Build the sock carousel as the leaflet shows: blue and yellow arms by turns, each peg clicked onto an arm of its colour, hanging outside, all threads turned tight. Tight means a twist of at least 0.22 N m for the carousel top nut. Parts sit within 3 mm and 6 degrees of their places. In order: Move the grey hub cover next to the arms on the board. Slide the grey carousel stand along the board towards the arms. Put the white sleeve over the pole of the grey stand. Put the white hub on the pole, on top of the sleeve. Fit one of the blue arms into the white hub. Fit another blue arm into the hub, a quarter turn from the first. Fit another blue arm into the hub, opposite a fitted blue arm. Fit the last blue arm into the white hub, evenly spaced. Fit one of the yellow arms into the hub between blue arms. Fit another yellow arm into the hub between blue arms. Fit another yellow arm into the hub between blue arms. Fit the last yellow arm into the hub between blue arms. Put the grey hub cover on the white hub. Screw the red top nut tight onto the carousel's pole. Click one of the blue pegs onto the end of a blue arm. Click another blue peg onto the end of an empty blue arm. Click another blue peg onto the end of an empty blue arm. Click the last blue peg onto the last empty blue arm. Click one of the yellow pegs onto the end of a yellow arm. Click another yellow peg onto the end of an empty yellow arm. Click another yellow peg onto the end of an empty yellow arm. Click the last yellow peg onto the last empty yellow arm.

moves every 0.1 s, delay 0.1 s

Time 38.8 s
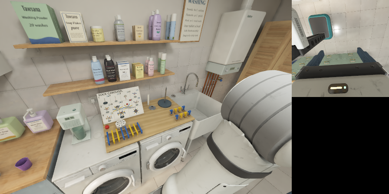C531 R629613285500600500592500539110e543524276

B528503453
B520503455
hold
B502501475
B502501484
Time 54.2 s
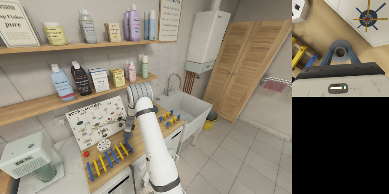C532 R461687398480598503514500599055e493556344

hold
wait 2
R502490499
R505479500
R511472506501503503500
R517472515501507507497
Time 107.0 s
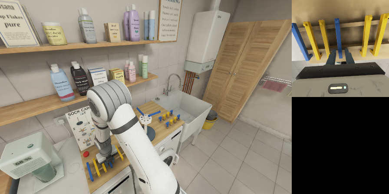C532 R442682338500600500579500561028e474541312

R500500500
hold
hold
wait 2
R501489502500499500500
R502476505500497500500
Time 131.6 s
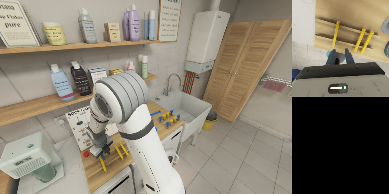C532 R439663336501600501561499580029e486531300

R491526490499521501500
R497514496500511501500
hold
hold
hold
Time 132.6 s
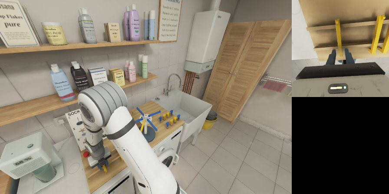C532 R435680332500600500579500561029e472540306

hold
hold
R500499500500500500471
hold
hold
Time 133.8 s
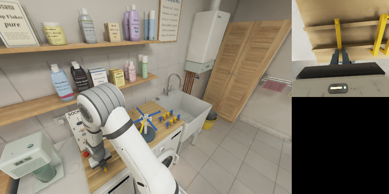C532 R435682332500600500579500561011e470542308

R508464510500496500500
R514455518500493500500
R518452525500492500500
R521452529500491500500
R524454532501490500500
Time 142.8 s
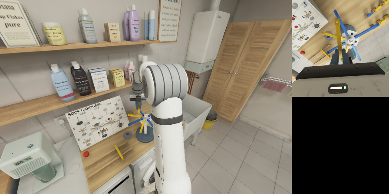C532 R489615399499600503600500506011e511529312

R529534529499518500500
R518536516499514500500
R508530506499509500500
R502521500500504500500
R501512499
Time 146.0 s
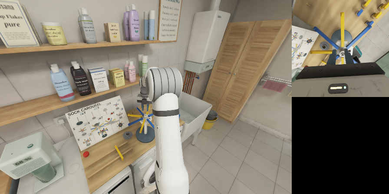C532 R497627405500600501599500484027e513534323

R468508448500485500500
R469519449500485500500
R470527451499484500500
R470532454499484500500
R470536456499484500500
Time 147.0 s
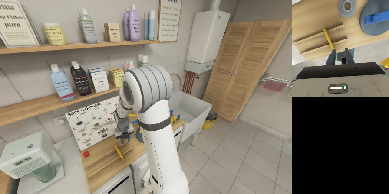C532 R465658357500600500590500544029e500529306

R481536482500485500500
R488524489499490501500
R494512495499495501500
R498504498500498500500
hold
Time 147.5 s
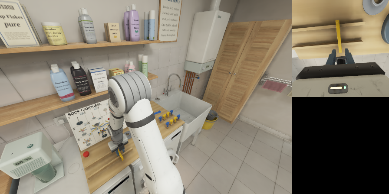C532 R458672350500600500579500561029e489535312

hold
hold
hold
R500509500
R500519501
R500523501
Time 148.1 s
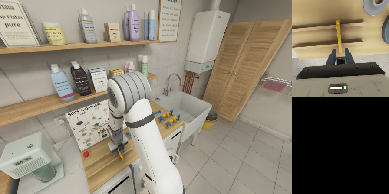C531 R458674350500600500579500561029e487536314

R500521500
R500512499
R500504499
hold
R500499500500500501471
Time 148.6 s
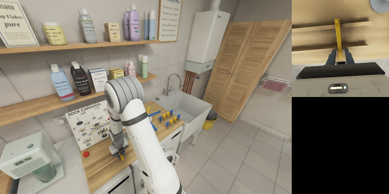C532 R458682350500600500579500561029e483540319

hold
hold
hold
hold
hold
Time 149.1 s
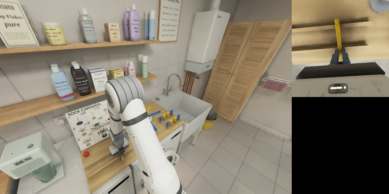C532 R458682350499600500579500561011e483540319

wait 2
R501490499500502500500
R501478499500506500500
R504463497502517500500
R508452497503528501500
R514446500503536501500
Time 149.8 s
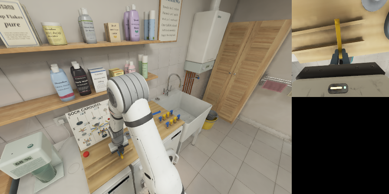C532 R458673349499600501586500550011e489535312

R519445505503539501500
R523447511502540500500
R527451517502541500500
R532456523502541499500
R536460527502540499500
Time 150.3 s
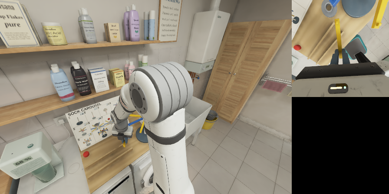C532 R469644353501600507598501480011e507524293

R538465532501540499500
R539471535500539499500
R541478539500538499500
R541484541500538500500
R541491543499538501500
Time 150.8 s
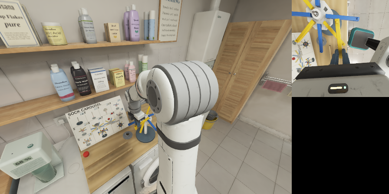C532 R490626370507600505559500419011e514523292

R540498544499538502500
R535508543500537503500
R529516540500535503500
R520520529500527503500
R511519519501518503500
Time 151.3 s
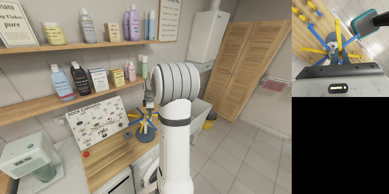C532 R509627392503600499493500400011e516528310

R504515509502509502500
R501510503501503501500
R500506500
hold
hold
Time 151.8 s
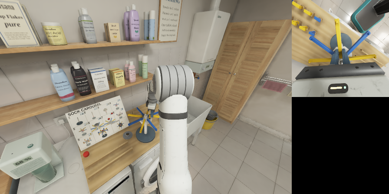C532 R512634397500600500475500403011e518531316

hold
R500505500
R500512501
R500516501
R500517500
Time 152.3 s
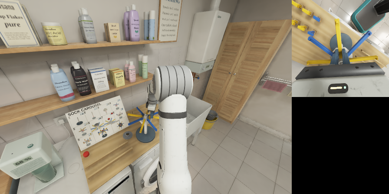C532 R512637398499600500476500403011e517531318

R500511500
hold
hold
R501501499500500499500
R501502499500500499515
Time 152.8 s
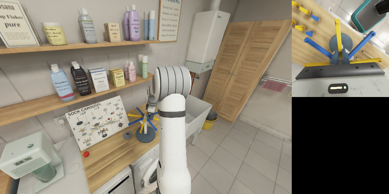C532 R511640398500600500476500403011e517532320

hold
hold
hold
R499499500
hold
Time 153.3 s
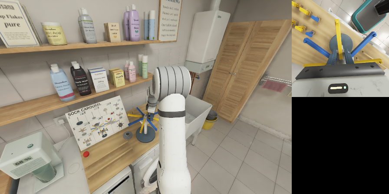C532 R512641397500600500475500403026e517532320

hold
hold
R500490500
R498480501
R488475505500495497500
R475475510499490494514
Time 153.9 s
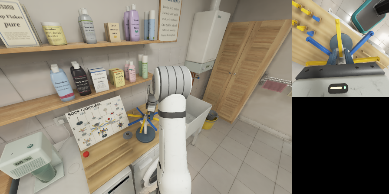C532 R511636398500600500476501403026e517532318

R461477516498486492500
R453480518498484490524
R449487516499483489500
R446495514501483489522
R446508511501483489500
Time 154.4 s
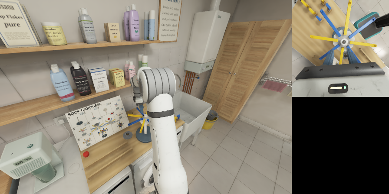C532 R490625405516599500501500400045e506535322

R449520508501484490500
R455533503502486491500
R463542497503488492500
R472548492502491494500
R480552489502493496500
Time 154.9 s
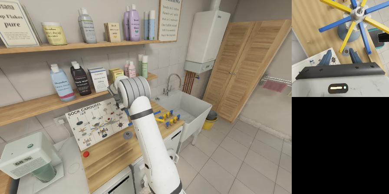C532 R465638409534594510529500404058e488545330

R487555486502495497500
R493556484501496497500
R497554483
R501549484501499499500
R502537487
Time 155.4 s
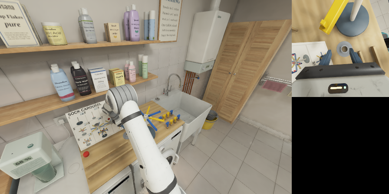C532 R458668401539591515537499407058e477555335

R502524491
R502511496
hold
R500500500
hold
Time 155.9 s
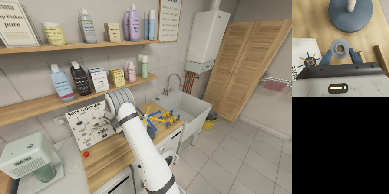C532 R459679397539591516538500407058e474559337

R501501500
R504506501
R507512503
R507515503
R506514503
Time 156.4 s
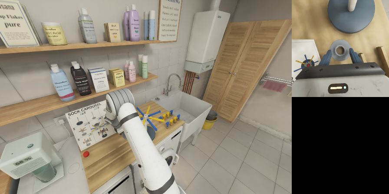C532 R461683398539591516538500407058e474561338

R504509501
hold
R500500500500499500500
R500499500500499500460
R500499500500500500460
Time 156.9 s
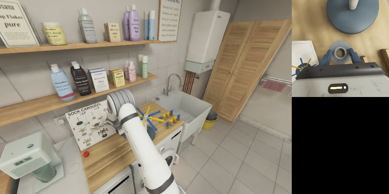C532 R462686399539591516539500408058e474563340

R500499500500500500460
R500500500500500500460
R500500500500500500460
R500500500500500500490
R500500500500500500490
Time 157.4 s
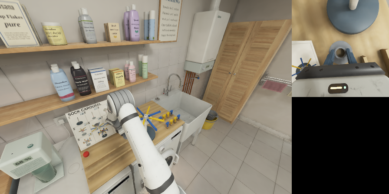C532 R462686399539591516539500408038e474563340

R500500499500500500490
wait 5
R498489500
R494475500
R489459498499499501500
R485448496499498502500
R486440495499497502500
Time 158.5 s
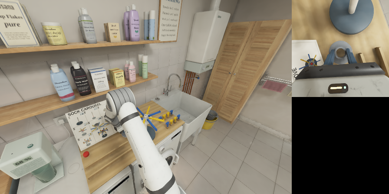C532 R460676398538591516539500408038e475557336

R489437494499496502500
R495436493499494502500
R502437492499491501500
R511438491499489501500
R519440492499487500500
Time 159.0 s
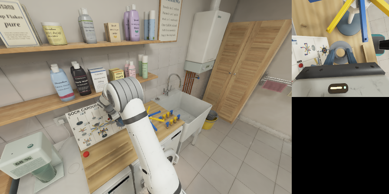C532 R455642395533593519549500413038e484541321

R531447494500485500500
R543456497500484499500
R553471502501485499500
R558486508501486498500
R557503515502489497500
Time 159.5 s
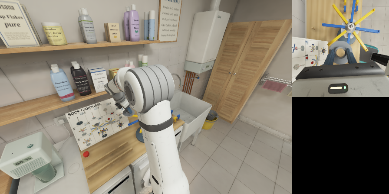C531 R474617393526593527571501430038e503527304

R553514519502493497500
R540518518502496498500
R526517515502498499500
R513513508
R504510502
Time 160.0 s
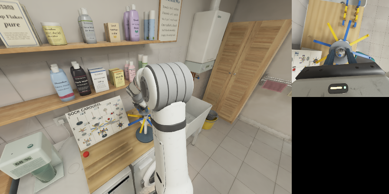C532 R499623401525591533580500439038e510526304

R500506500
hold
hold
hold
R501506500
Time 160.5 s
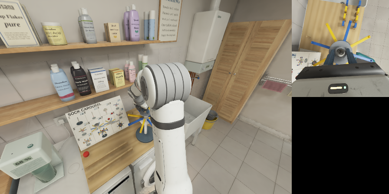C532 R500626401526591534580500439038e510527305

R502513500
R502516500
R500515500
R500514500
R500513500
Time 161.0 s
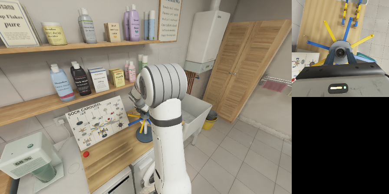C532 R500632402526591534580500439038e509528308

R500508499
hold
hold
hold
R500500501500500500517
hold
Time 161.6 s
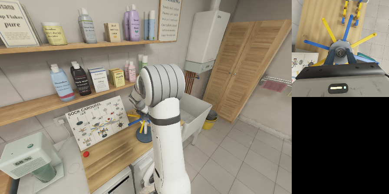C532 R500635401526591534580500439038e509529310

hold
hold
hold
hold
R498491496
R494482492500499500500
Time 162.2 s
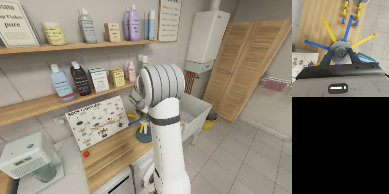C532 R500635402526591534580500439055e509529310

R486481488499494500500
R476486485498487501500
R463492480495477502500
R452496474493469503500
R446501471492465503500
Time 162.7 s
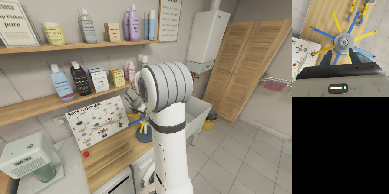C532 R489628394517592535590499457055e509526301

R443506471491463502500
R443511473491464501500
R444515474491466500500
R445520475492468499500
R446524477493469498500
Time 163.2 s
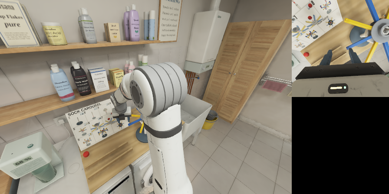C532 R460632379496597523598499521055e504526299

R448528479493472497500
R450531480494475497500
R451534482495477497500
R452536483496479497500
R453537485497481497500
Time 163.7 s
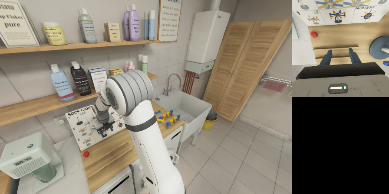C532 R432647368493599509575499566055e487534309

R454538486497483498500
R455538486497484498500
R456539486498485498500
R457537487499487498500
R461534489499489498500
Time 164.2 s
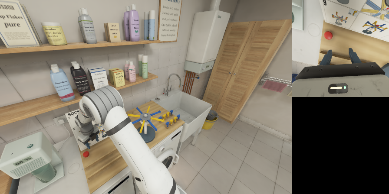C532 R407667360497600502550500587055e465549316

R471527491499492498500
R481518494499495499500
R490508497
hold
R500500500
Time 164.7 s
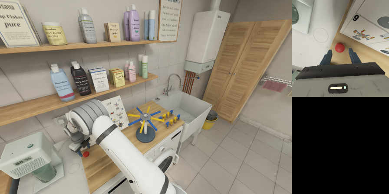C532 R393679356500600500538500592055e453562317

hold
R500501500
R500508500
R500516500
R500520500
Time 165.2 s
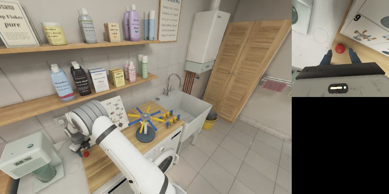C532 R393682356500600500538500592055e452563318

R500519500
R500511499
hold
hold
R501499500500500500460
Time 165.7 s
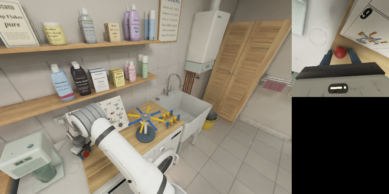C532 R393688356500600500538500592055e450567319

R500499500500500500460
R500500500500500500460
R500500500500500500460
R500500500500500500463
hold
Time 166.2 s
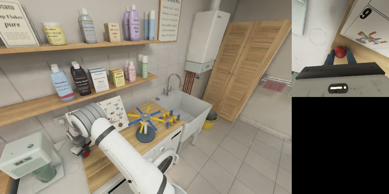C532 R393688356500600500538500592036e450567319

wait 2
R504491502500498500500
R509481504500495501500
R520470509501489501500
R531464514501484501500
R538461517500481501500
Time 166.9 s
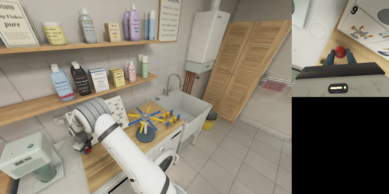C532 R399679359499600501527500596036e455561319

R541460518500480501500
R542461518500480500500
R543462518500480500500
R544464519500479500500
R546465520500479500500
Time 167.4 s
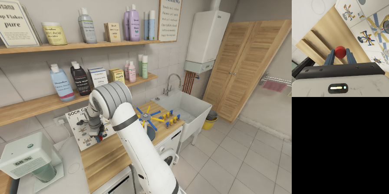C532 R422658369496600500489500599036e474544317

R546465520500480500500
R546466519500480500500
R547467520500480500500
R548469520500480499500
R549470520500480499500
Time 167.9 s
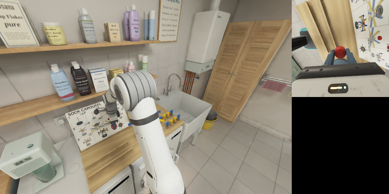C532 R447639379495600498453500588036e492534314

R549470520500480499500
R549471521500480499500
R550473521500480499500
R551474521500481499500
R551475521501481499500
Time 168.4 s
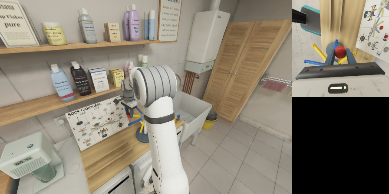C532 R474624390497600497423500564036e505530312

R550478520501482499500
R546481519502484499500
R537488515502488498500
R526495510502492498500
R513502505
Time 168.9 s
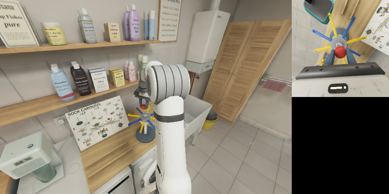C532 R498614400499600499408500540036e513530313

R503506501501499499500
R500505500
hold
hold
R500510500
